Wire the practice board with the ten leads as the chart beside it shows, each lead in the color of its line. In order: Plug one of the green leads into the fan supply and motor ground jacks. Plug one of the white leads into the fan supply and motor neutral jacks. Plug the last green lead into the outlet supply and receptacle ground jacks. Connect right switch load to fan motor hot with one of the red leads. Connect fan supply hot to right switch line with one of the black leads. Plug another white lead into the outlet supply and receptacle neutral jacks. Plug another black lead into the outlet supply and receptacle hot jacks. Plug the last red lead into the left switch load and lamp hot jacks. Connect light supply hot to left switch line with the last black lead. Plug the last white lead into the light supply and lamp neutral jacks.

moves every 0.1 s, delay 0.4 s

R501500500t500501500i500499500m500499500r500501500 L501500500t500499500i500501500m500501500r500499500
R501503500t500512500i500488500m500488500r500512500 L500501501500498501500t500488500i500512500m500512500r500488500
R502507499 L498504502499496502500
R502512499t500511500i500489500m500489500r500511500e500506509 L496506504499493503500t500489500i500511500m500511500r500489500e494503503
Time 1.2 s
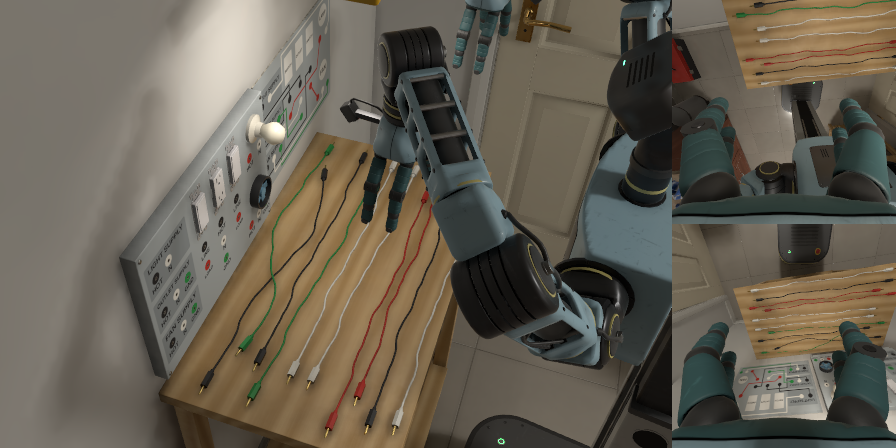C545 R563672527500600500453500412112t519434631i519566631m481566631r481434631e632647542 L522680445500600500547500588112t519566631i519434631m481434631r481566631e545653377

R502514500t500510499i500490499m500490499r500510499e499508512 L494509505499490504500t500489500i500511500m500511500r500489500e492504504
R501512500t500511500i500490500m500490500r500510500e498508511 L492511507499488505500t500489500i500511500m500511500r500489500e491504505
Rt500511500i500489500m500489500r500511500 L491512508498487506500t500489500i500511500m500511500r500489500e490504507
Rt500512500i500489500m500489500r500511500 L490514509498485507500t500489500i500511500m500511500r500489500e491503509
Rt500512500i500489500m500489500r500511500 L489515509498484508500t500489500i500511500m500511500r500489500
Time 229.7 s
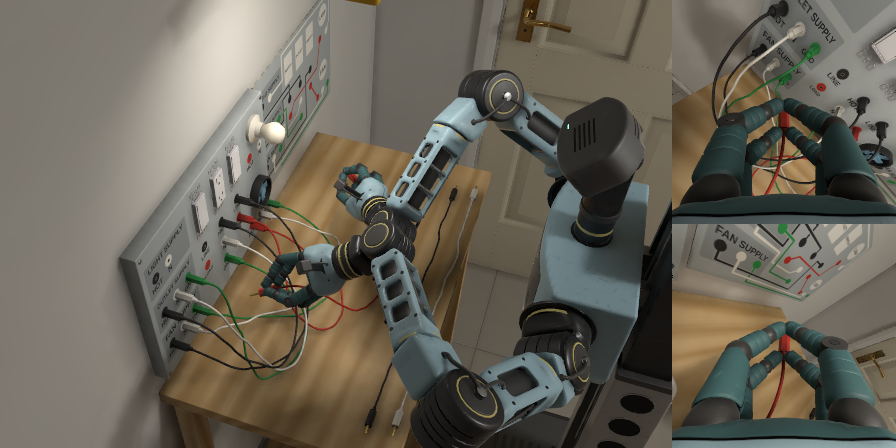C545 R507750529467525591555426540000t519496632i519507632m481508631r481491631e571698525 L473742453417554516481446582000t519506630i519493631m481491631r481509631e539713369

R469470473513480490500e501499492 L485506509513516507500
R470471475513479490500e500501498 L485507509513515507500e500526489
R469472478513479490500m500493498e497503506 L485508509512514507500e500522493
R469474482512480491500e497504507 L484509509510512506500
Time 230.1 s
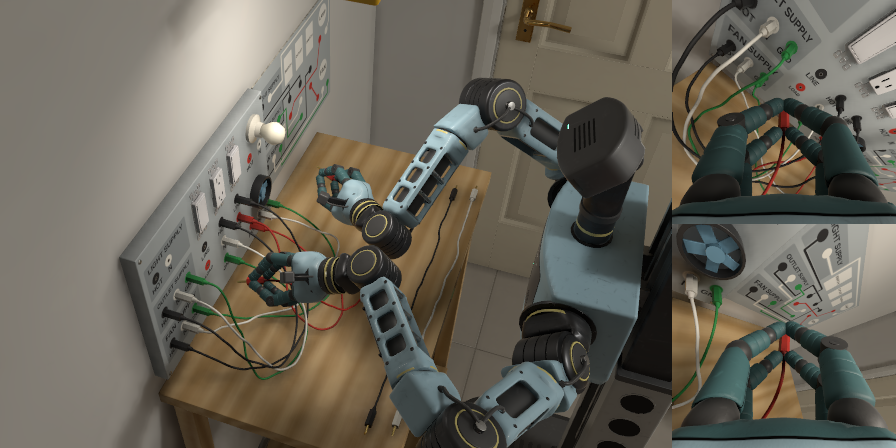C545 R496740519452518586536414538000t519496632i519507632m481508631r481491631e572698520 L468742456418544538500435576000t519506630i519493631m481491631r481509631e540721363

R469477486511482493500e494506509 L484509509507509504500
R470482492508486495500m500493497e491511509 L484508509
R472487498 L485506509
R480492502 L489504507
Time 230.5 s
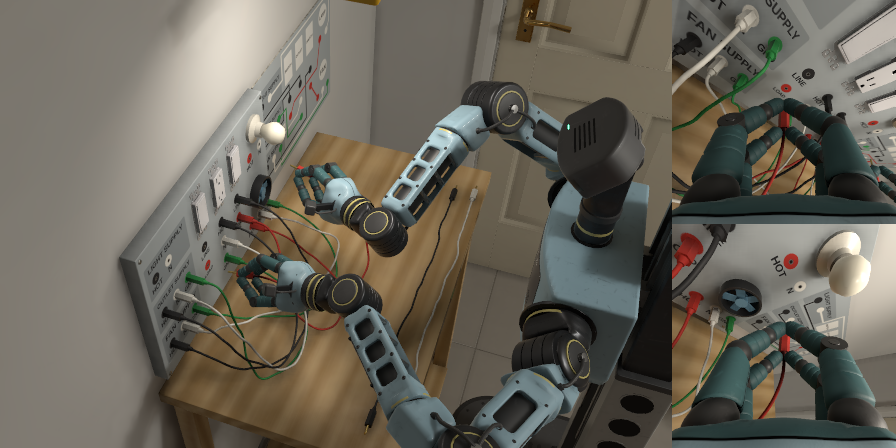C545 R485732511437513576518407531000t519496632i519507632m481508631r481491631e571698520 L463744459423531555516426565000t519506630i519493631m481491631r481509631e540728361

L494502504
hold
R500498501
hold
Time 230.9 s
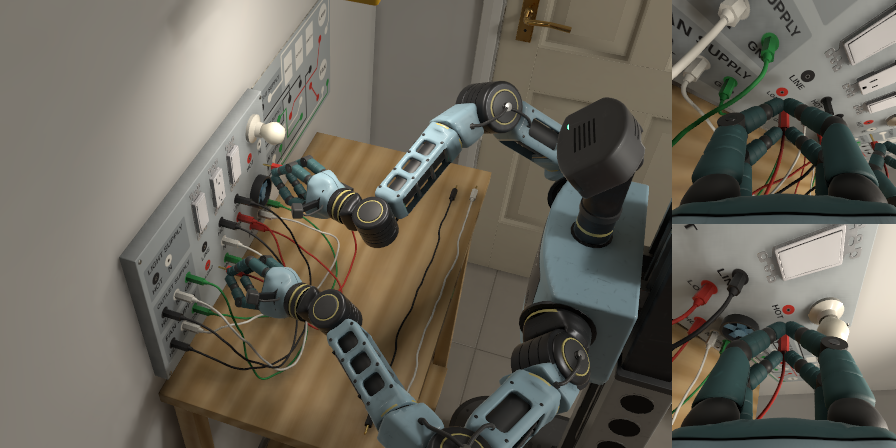C545 R475726507428512568508403525000t519496632i519507632m481508631r481491631e569702521 L458746462426527561522424561000t519506630i519493631m481491631r481509631e538728363

hold
hold
hold
R502500501 L502498501
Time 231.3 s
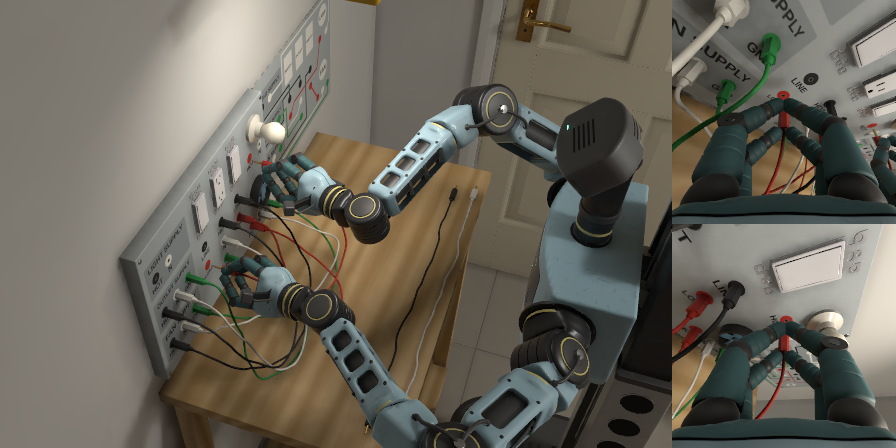C545 R473726508427511567508403525000t519496632i519507632m481508631r481491631e569702521 L456747462426527561522423560000t519506630i519493631m481491631r481509631e537728364

R503500502 L502498502
hold
hold
hold
